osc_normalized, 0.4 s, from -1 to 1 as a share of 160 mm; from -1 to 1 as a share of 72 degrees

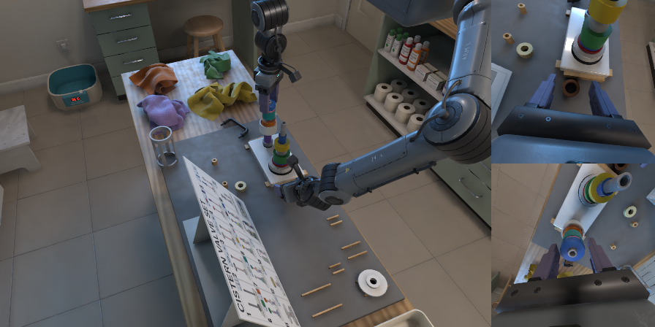R 370 -52 991, 0 0 -100, 75 66 0, 53. L 397 170 848, 0 -73 -68, -100 0 0, 62. Base. Camera 741 789 1697, -22 -65 -73, -94 35 -2

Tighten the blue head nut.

[0.000, 0.000, 0.000, 0.000, 0.000, 0.000, 0.32, 0.000, 0.000, 0.000, 0.000, 0.000, 0.000, -0.32, 0.000, 0.000, 0.000]
